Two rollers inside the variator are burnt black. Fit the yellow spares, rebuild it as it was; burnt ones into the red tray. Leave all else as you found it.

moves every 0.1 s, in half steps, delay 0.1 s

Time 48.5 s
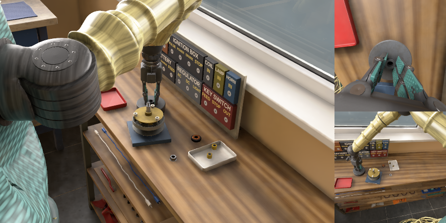C534 R488713595500600500600500505032e524570516

R498492498
R498472498500504498500
R498450498500508498500
R498434491500516500500
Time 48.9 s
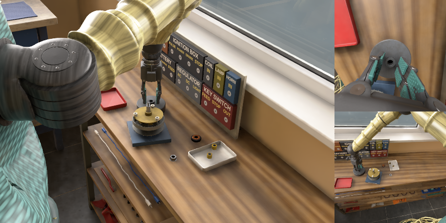C534 R488709594500600500600500503039e524565515

R498432481500524500500
R498434469500532500500
R498440454498536500526e515440468
R496448444498538500500e513438466
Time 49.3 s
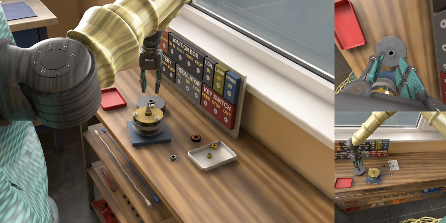C534 R488696590500600501599500486039e525555511

R498458434498542500500
R498466424500546500500
R496472415498546500500
R495480407498546500500
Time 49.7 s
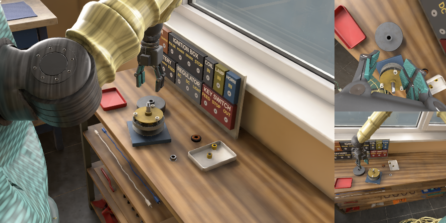C534 R488686574500600501588500452065e527536501

R496488403498544500500
R497494418498534500500
R499496440498522500500e493470484
R499500467498510500500e500488490
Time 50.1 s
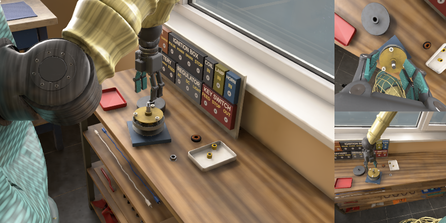C534 R488683555500600501570500429065e523525496

Re503498497
hold
hold
hold
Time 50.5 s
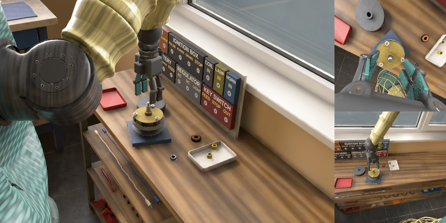C534 R488683553500600500569500427065e524525496

hold
R500522500500500500472
R502548500
R502560500
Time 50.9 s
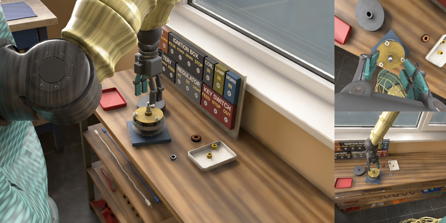C534 R488685553500600500569500427064e523526497

R500558500
R498544498
R498528500
R498512500
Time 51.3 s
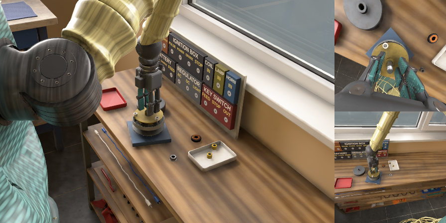C534 R488698553500600500569500427037e520534505

hold
hold
R500500500500500500464
hold
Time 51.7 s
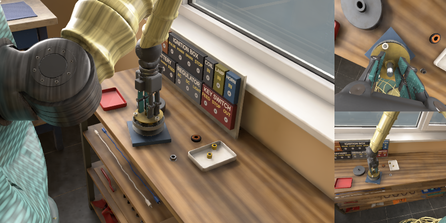C534 R488699553500600500569500427037e519534505

hold
hold
hold
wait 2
R498488500
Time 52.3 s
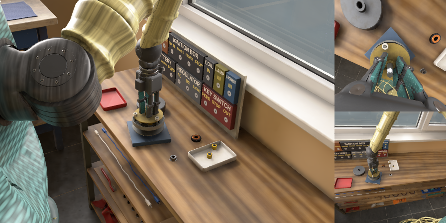C534 R488699553500600500569500427025e519535505

R498476500
R500468500
R498460500
R498442500
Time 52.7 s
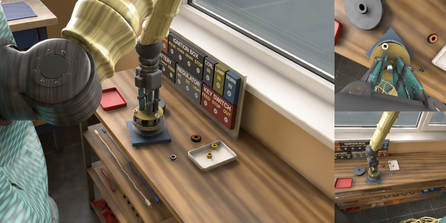C534 R488694553500600500569500427025e521531502

R501428496
R514432485
R532448474
R561464456e560480431
